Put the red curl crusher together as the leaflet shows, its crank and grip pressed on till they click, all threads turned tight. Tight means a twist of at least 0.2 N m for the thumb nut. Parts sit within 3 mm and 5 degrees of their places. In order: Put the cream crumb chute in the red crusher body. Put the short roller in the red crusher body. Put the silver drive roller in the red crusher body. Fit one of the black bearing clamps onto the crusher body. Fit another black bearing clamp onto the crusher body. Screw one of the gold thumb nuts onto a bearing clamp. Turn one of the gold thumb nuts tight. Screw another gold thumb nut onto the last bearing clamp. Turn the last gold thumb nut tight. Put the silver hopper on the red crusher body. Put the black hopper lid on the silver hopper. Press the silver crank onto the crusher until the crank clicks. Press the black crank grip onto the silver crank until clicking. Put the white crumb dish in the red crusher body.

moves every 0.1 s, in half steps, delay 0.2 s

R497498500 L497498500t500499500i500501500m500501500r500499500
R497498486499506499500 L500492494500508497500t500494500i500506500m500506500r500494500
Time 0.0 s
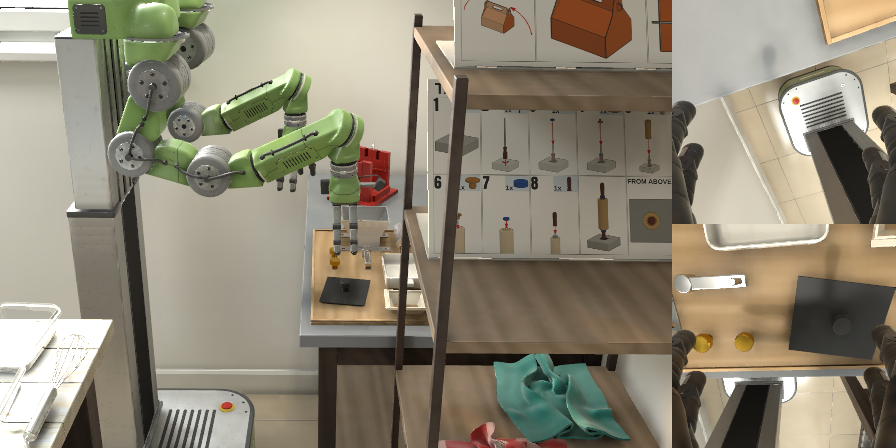C524 R510690661504600504497505400126t518426647i518574647m482574647r482426647e435653663 L480690752502600495466496406126t518574647i518426647m482426647r482574647e407655764

R497498460497514500500 L504482484500520492500t500489500i500512500m500512500r500488500
R495496434494522500500 L509474470501536487500t500489500i500511500m500511500r500489500
R493494410493530499500 L513472455501548484500t500491500i500511500m500511500r500489500
R493496395491534497500 L519476443501556482500t500494500i500504500m500504500r500496500
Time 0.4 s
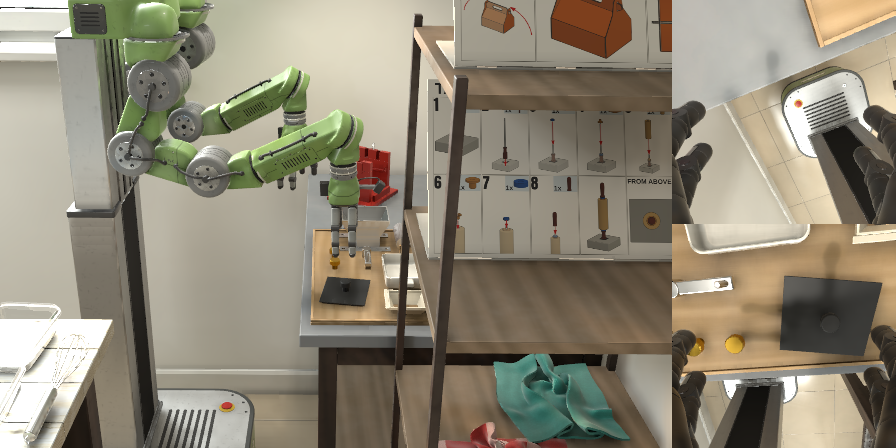C524 R510690654505600502489503401126t518426647i518574647m482574647r482426647e435653662 L481687749507600495453499412110t518563647i518437647m482437647r482563647e407655764

R493496390490534496500 L522484437503558480500t500495500i500504500m500504500r500496500
R491496388489530497500 L523490433501560482500t500501501i500507501m500507501r500493501
R488496391489530497500e504496476 L524494432503562483500t500486501i500530499m500530499r500470499e528518488
R483496391489528495500e501496476 L524496432505562486500t500499499i500501499m500501499r500499499e529506487
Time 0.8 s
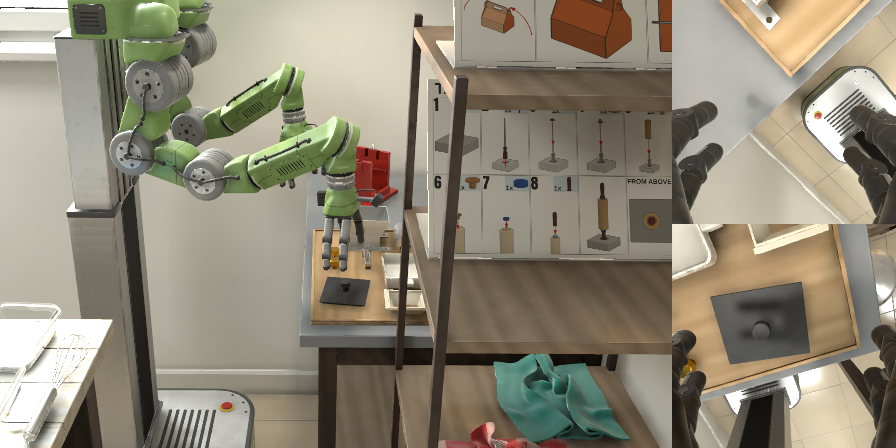C524 R508690631506600495466498406126t518426647i518574647m482574647r482426647e435654657 L486684736517598492422508438097t518557647i518444647m482444647r482556647e412660763

R477494391489526495500 L524496432505562489500t500490499i500509499m500509499r500491499e532498484
R471494392489526495500 L524498432507562490500t500505499i500486499m500486499r500514499e536494480
R467496396489526495500e501504484 L526498433508562494500e543496472
R462498399489524495500 L527498432510564496500e552494467
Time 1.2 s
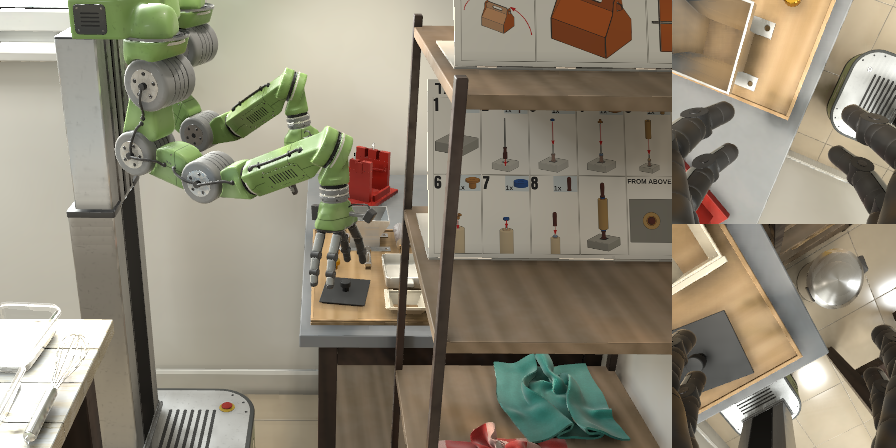C524 R504689608508599487448493415126t518426647i518574647m482574647r482426647e436653651 L491683722520597488404517478078t518549647i518455647m482455647r482545647e418660759

R456496399490522493500 L527498432511564500500i500496500m500496500r500504500e552482464
R453498399489522492500 L526498433513562501500
R450498402489522492500 L526496433513560504500
R449498403490522493500 L526498433513562507500
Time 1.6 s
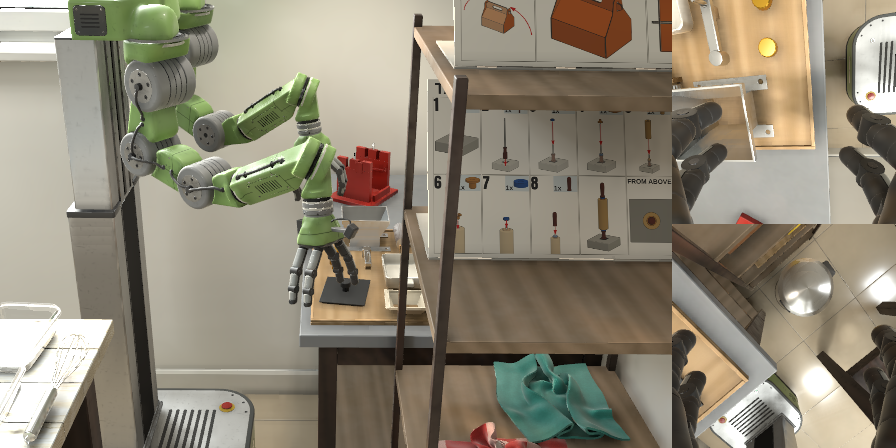C524 R496689587509597479434490425126t518426647i518574647m482574647r482426647e433655646 L497683707515598489404517524093t518554647i518445647m482445647r482555647e429656751

R448496402490522493500 L526498433513562510500
R448498402489522492500e495518465 L523498439511556511500e553446448
R448498405489522492500 L519498449510548510500e545444454
R443496406489522492500 L514496463507538507500e535458464
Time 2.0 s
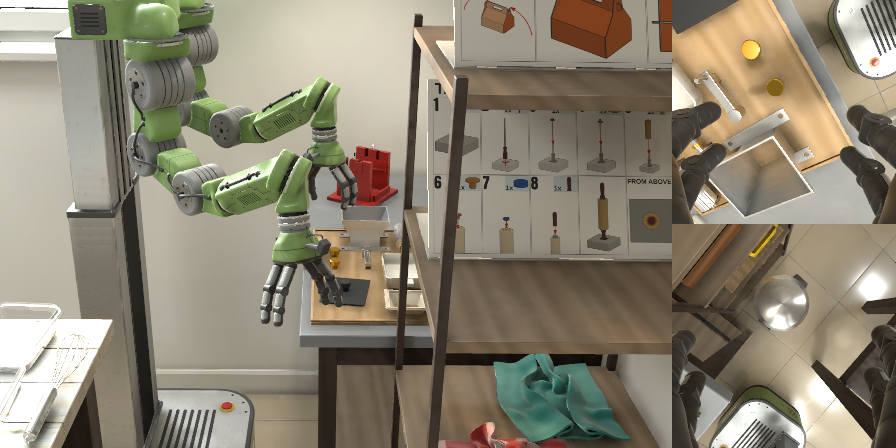C524 R485689566511595471423490437126t518426647i518574647m482574647r482426647e432657639 L502683693504600495423507563093t518555647i518445647m482445647r482555647e442648740

R438496409490522490500 L508498474504526504500e525474474
R434496413490522490500 L504498487501514501500e513482487
R431496416489520489500 Le507492493
R427496418489520489500
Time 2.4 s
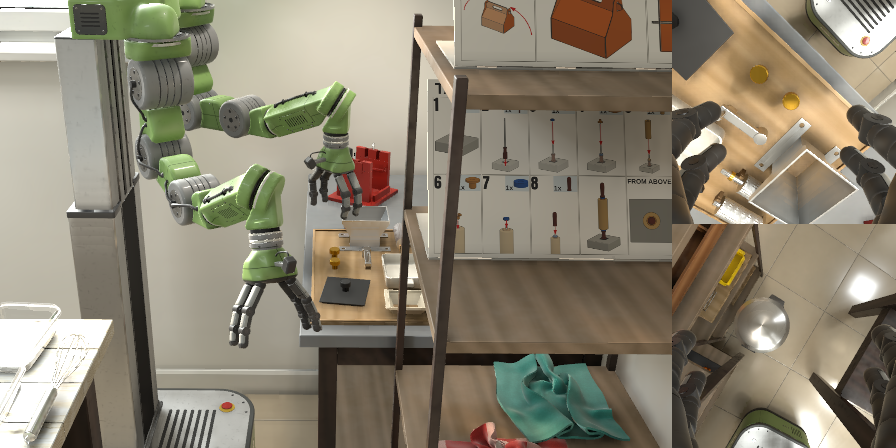C524 R473688546511593464413491451126t518426647i518574647m482574647r482426647e429658631 L504683687499600499437500578093t518555647i518445647m482445647r482555647e447641734

R424496421489520489500
R425498428491518489500 L499498504500500500500
R431498436493516490500
R445498450493514493500 L499500501
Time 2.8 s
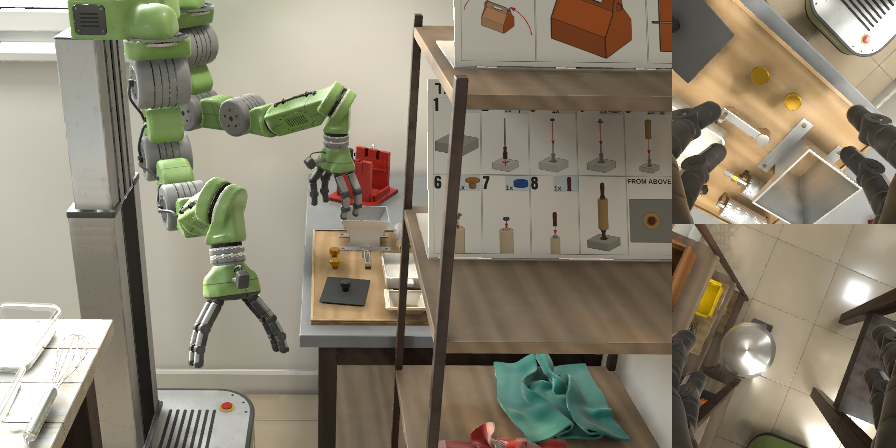C524 R458688530513589456407496464126t518426647i518574647m482574647r482426647e424659625 L504683687499600499438501578093t518555647i518445647m482445647r482555647e447641734

R461496465494510494500 L499500501
R477498481496506496500
hold
R496498501
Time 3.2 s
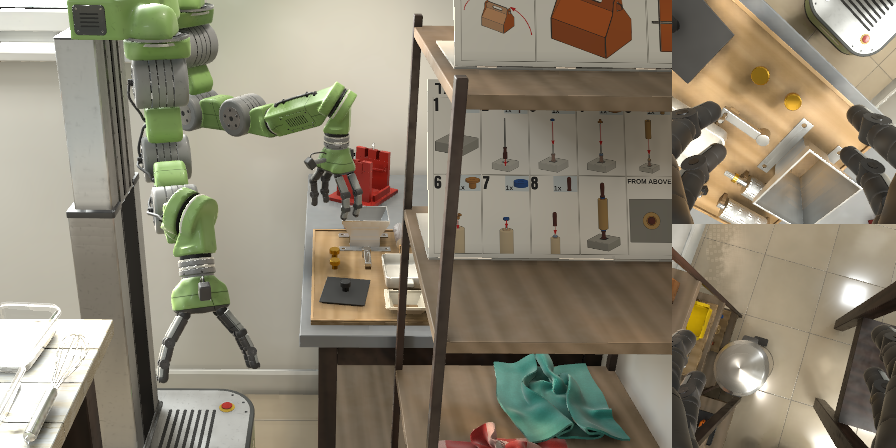C524 R449688521513587452404499471126t518426647i518574647m482574647r482426647e421659621 L505683687499600499438500578093t518555647i518445647m482445647r482555647e447641734

hold
hold
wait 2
R496496504 L494496503
hold
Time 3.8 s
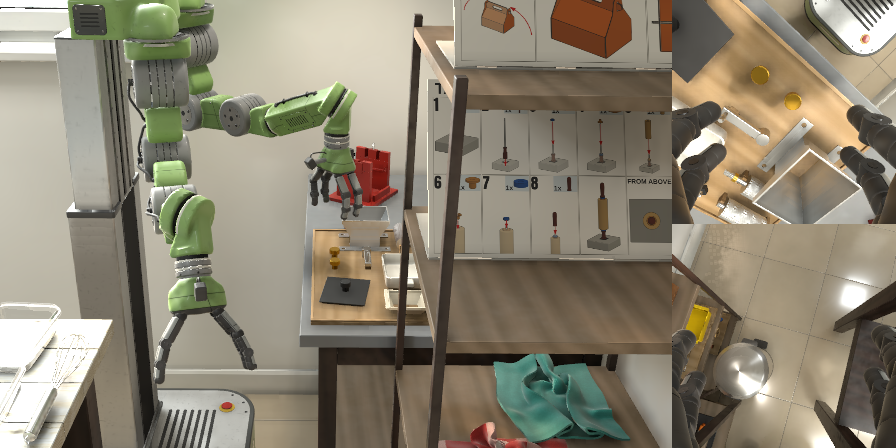C524 R449688521513587452404499471126t518426647i518574647m482574647r482426647e421659622 L505683687499600499438500578093t518555647i518445647m482445647r482555647e447641734

L496498504
hold
hold
B501499500
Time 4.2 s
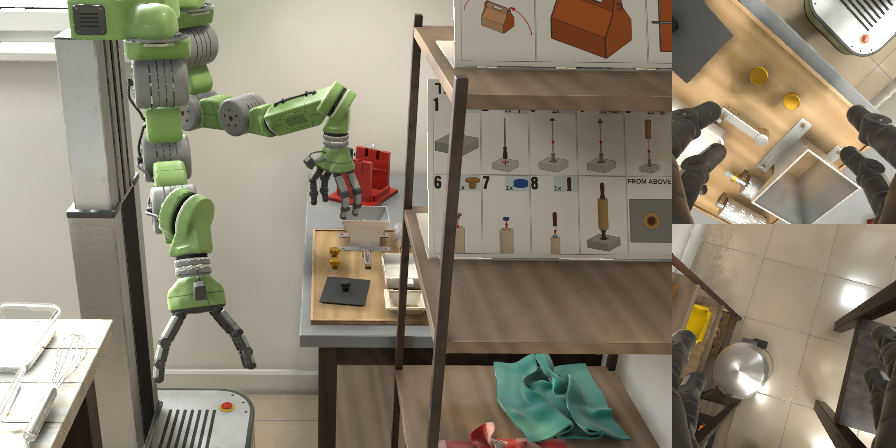C524 R448688521513587452404499471126t518426647i518574647m482574647r482426647e421659622 L504683687499600499438500578093t518555647i518445647m482445647r482555647e446641734

B505493500
B512483499
R501502499 B520471499
B527461498
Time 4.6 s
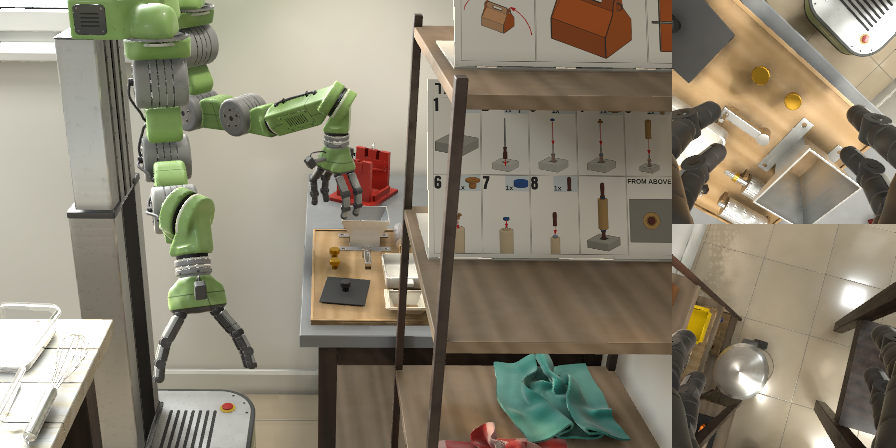C524 R450687519514586451404499471126t518426647i518574647m482574647r482426647e423659619 L505683685499600498438501578093t518555647i518445647m482445647r482555647e449641731

B532454498
B536449498
B537448498
B535451498
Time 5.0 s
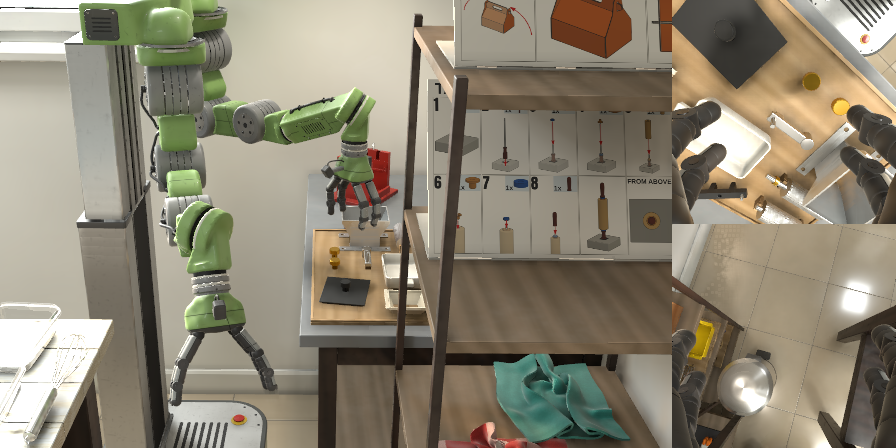C524 R462688500513587452404499472126t518426647i518574647m482574647r482426647e435659601 L518683665499600499438500579093t518555647i518445647m482445647r482555647e461641713

B530457499
B524464499
B517474499
B510487499
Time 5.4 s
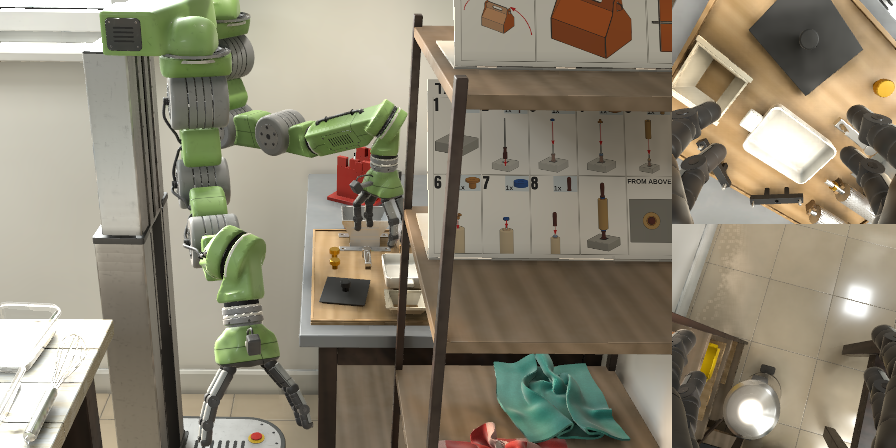C524 R474688481513587452404499472126t518426647i518574647m482574647r482426647e447659583 L531683646499600499438500579093t518555647i518445647m482445647r482555647e473641695

hold
hold
hold
hold
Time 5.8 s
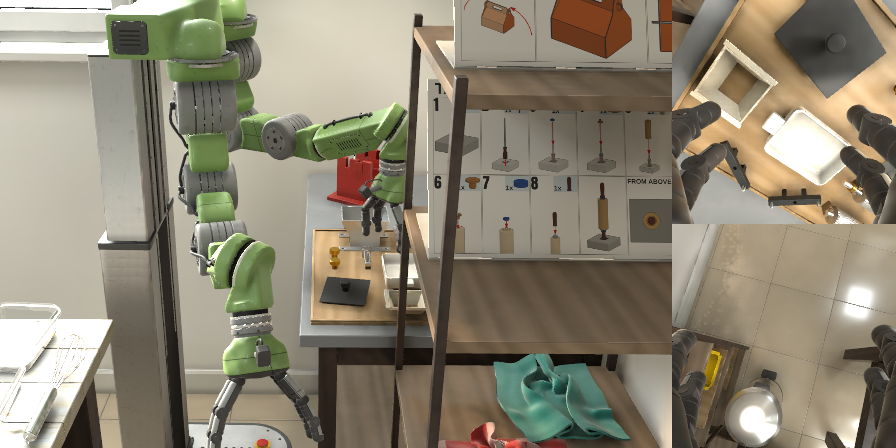C524 R476688478513587452404499472126t518426647i518574647m482574647r482426647e449659579 L533683643499600499439500579093t518555647i518445647m482445647r482555647e476641692

hold
hold
hold
hold
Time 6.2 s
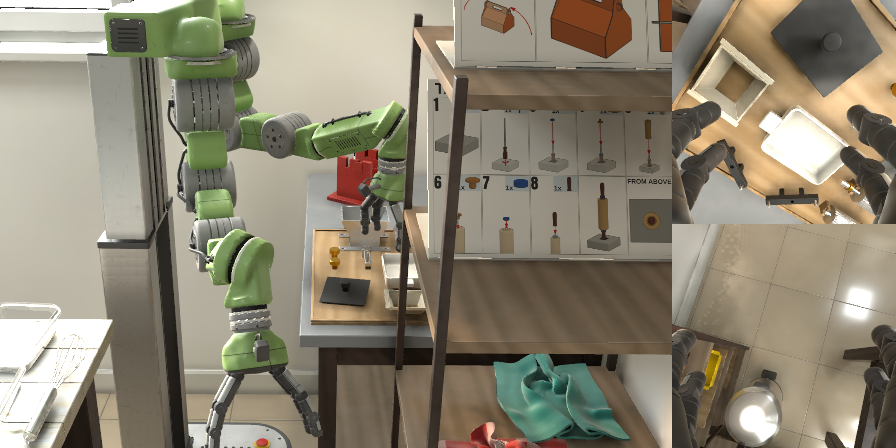C524 R476688478513587452404499472126t518426647i518574647m482574647r482426647e450659579 L533683643499600499438500579093t518555647i518445647m482445647r482555647e476641691

hold
hold
L503502489500512500500
L508506472500526500500
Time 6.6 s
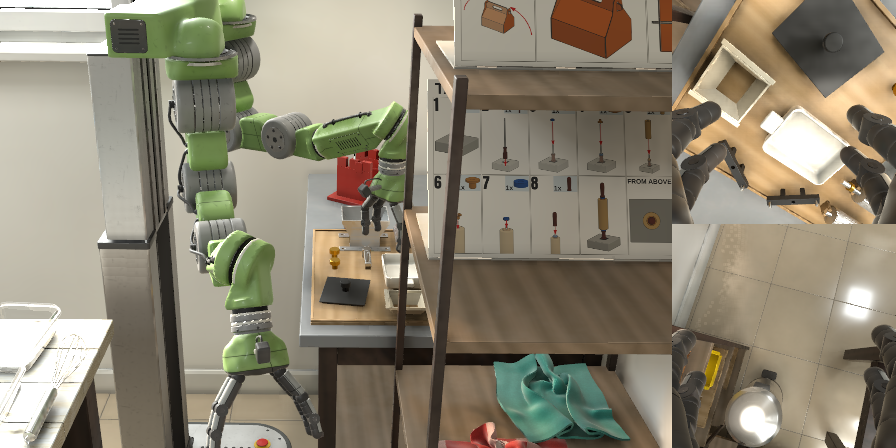C524 R476688478513587452404499472126t518426647i518574647m482574647r482426647e450659579 L533683643499600499438501579093t518555647i518445647m482445647r482555647e476641691

L513510457501540499500
L518514450500548497500
L518514445499554499500
L518514445499556499500
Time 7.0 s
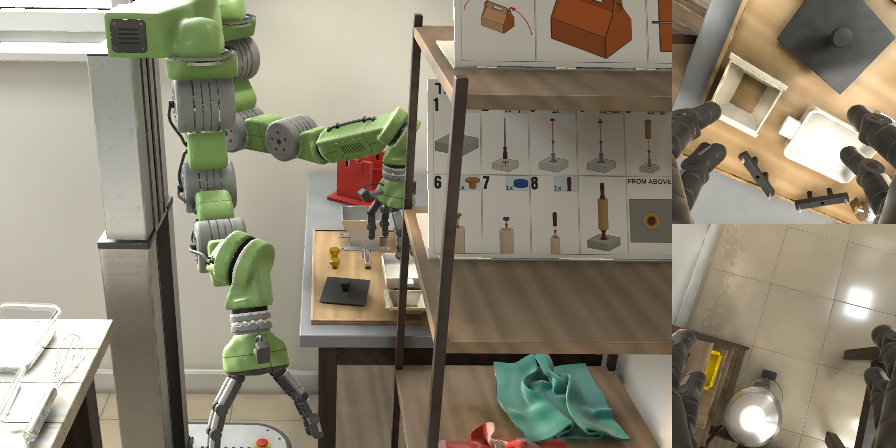C524 R476688478513587452404499472126t518426647i518574647m482574647r482426647e450659579 L536685635499600500460500592093t518555647i518445647m482445647r482555647e480641685

L516512449499550496500
L513510457499542496500
L509506470499530499500
L505504480499520499500
